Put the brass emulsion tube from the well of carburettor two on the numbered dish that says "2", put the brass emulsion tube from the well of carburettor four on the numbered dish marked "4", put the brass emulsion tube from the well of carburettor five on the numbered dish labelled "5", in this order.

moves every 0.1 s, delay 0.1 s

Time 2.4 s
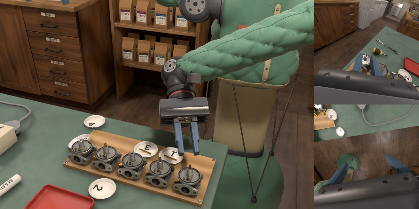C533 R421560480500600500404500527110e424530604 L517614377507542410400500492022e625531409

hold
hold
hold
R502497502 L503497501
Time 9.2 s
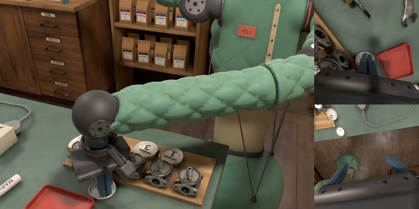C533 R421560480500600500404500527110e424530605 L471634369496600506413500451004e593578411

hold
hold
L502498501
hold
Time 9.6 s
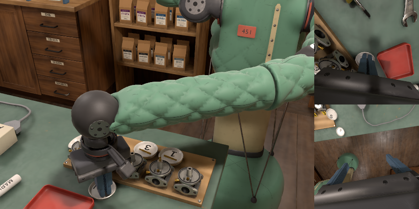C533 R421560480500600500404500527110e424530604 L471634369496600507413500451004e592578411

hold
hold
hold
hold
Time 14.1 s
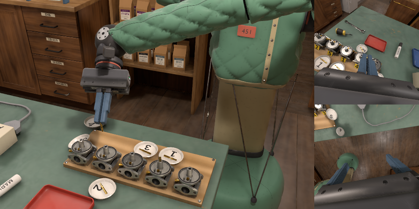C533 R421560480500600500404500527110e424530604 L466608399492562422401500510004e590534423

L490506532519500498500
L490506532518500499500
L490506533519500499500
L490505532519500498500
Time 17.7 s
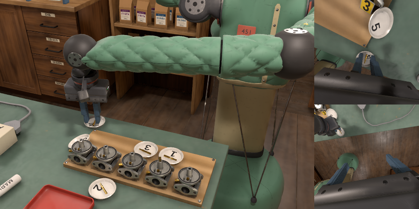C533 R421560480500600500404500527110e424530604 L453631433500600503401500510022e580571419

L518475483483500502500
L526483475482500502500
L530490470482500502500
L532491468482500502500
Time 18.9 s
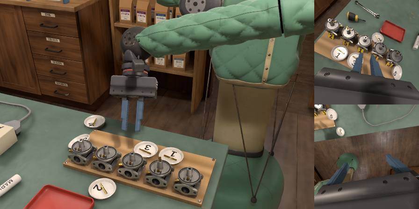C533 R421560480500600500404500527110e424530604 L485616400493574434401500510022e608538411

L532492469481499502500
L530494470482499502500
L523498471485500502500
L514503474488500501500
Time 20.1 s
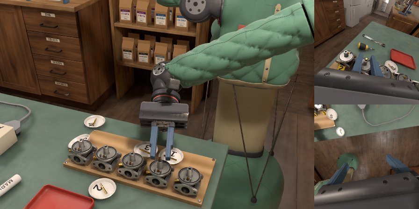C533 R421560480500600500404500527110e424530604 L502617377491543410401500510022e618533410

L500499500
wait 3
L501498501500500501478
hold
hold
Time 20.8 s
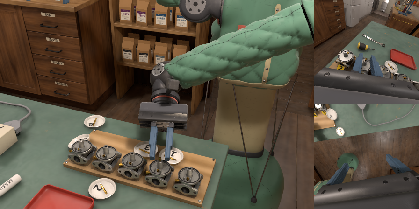C533 R421560480500600500404500527110e424530604 L501617377491543410401500510022e617534410

hold
hold
hold
L501496501500500500500
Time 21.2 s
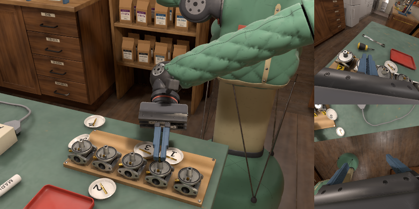C533 R421560480500600500404500527110e424530604 L501617377491542410401500510004e618534410

L501491501
L501485501
L501479502
L497477504502500500500
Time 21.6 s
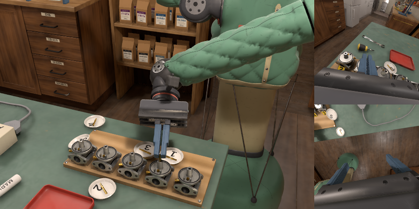C533 R421560480500600500404500527110e424530604 L501614377491543410401500510004e618532410

L489480507507501500500
L478489513512502499500
L468499519515503498500
L460504523517503498500
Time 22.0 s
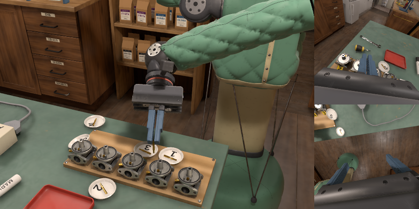C533 R421560480500600500404500527110e424530604 L496607380490551414401500511004e618529412

L458505525518504498500
L460506524517504497500
L459506525517503497500
L459506525518503497500
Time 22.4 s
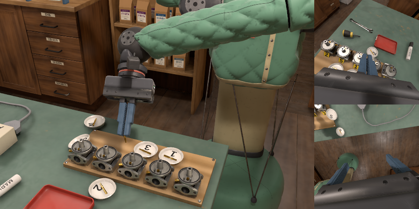C533 R421560480500600500404500527110e424530604 L479610389489571430401501516004e607536413

L458506525518503497500
L459506525517504497500
L459506525517504497500
L461508524517503497500
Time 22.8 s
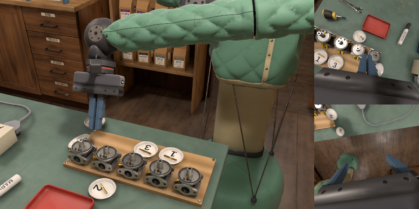C533 R421560480500600500404500527110e424530604 L461613399491587451402501520004e592546417

L465513522517503497500
L474518517516503497500
L485525510515503497500
L495526504512502497500
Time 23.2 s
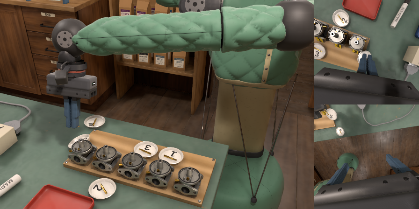C533 R421560480500600500404500527110e424530604 L446619408494597475403500525004e577558424

L499521501508501498500
L501511501504501499500
L502504501
hold
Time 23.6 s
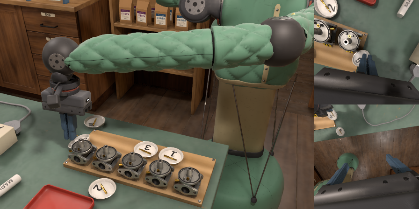C533 R421560480500600500404500527110e424530604 L444628409497599488404500527004e573567425

hold
L501498501
L501500501
L501503501
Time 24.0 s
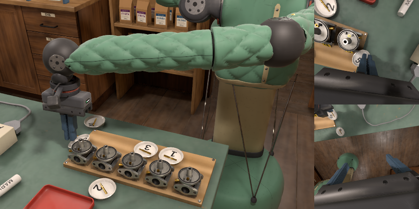C533 R421560480500600500404500527110e424530604 L444629409497599488404500528004e573567425

L502505501
L502504501
L502503501
hold
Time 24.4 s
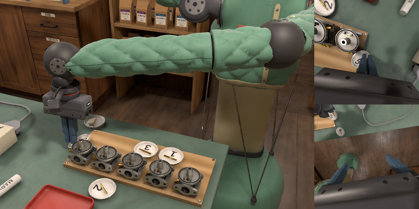C533 R421560480500600500404500527110e424530604 L444631409497599488404500528004e573568425

hold
hold
L501498500500500500511
hold
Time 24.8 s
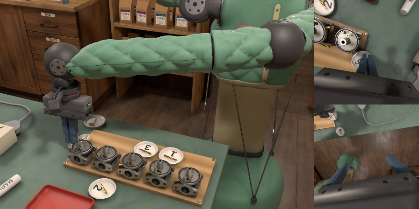C533 R421560480500600500404500527110e424530604 L444631409497599488404500528004e573569425

hold
hold
hold
hold
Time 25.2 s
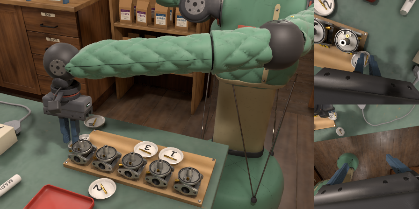C533 R421560480500600500404500527110e424530604 L444631409497599488404500528015e573569425

hold
L502490501
L502480501501500500500
L502467501502500500500
L503458502503500499500
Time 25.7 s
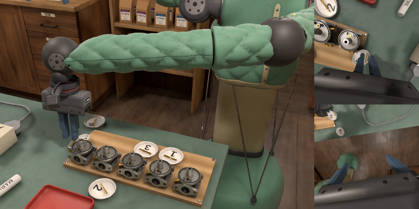C533 R421560480500600500404500527110e424530604 L444626409497599489404500528015e573567425

L507451505504500499500
L513450510504500499500
L522453514504500499500
L527457517504500499500
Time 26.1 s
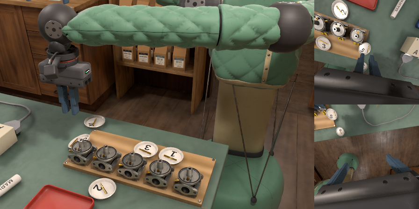C533 R421560480500600500404500527110e424530604 L447607412498600494404500528015e575558425

L528461518504500499500
L525467516503500498500
L519475513503499499500
L513483509502500499500
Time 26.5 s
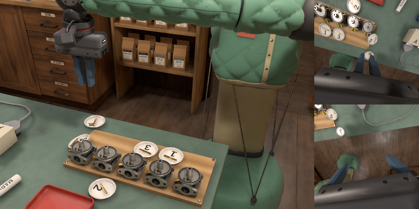C533 R421560480500600500404500527110e424530604 L458592418500600498404500528015e584550421

L508491505
hold
hold
hold
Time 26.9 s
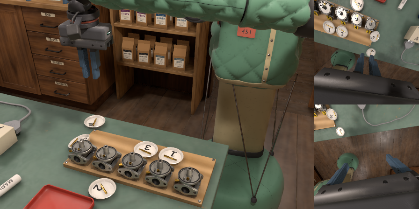C533 R421560480500600500404500527110e424530604 L460589420500600500404500528015e587548420

hold
hold
hold
hold
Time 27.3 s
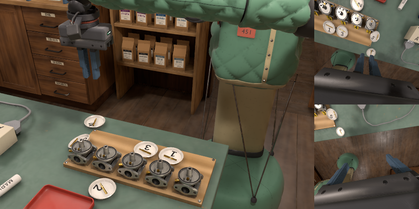C533 R421560480500600500404500527110e424530604 L460589420500600500404500528015e587548420

hold
hold
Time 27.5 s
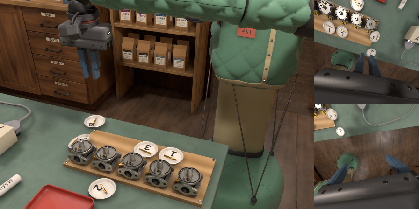C533 R421560480500600500404500527110e424530604 L460589420500600500404500528015e587548420

L502498501
done
